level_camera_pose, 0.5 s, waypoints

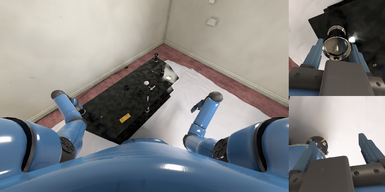R 450 748 312, 0 100 0, 100 0 0, 94. L -600 794 355, 0 100 0, 96 0 27, 59. Base. Head 0 58. Camera 1318, 0 85 52, 100 0 0
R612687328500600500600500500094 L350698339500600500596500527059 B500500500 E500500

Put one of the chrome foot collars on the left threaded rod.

L350698339500600500596500527075
